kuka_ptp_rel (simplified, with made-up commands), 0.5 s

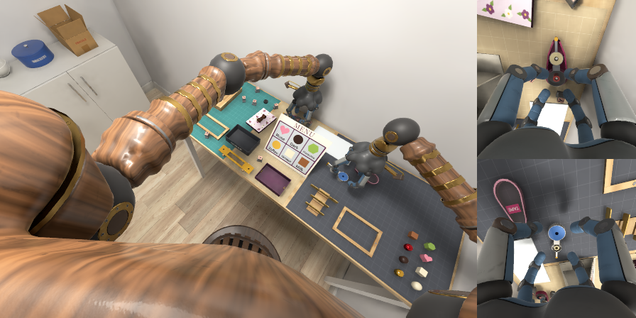R joints 72 61 -97 118 61 -97 -55, 555 -328 68, 0 0 -100, -20 98 0, 81, tips 0 -50 179, 50 0 179, 0 50 179, -50 0 179. L joints 0 78 -99 47 87 -75 -102, 815 -75 50, 0 0 -100, 87 49 0, 48, tips 0 34 179, 34 0 178, 0 -34 179, -34 0 178. Torso joints 417. Camera 99 17 790, 44 15 -88, 32 -95 0

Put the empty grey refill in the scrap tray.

R: GRIP(80.6)
L: PTP_REL {A1 -0.82, A2 -1.64, A3 0.15, A4 -2.03, A5 -0.80, A6 1.11, A7 -0.95}
L: GRIP(48.7)
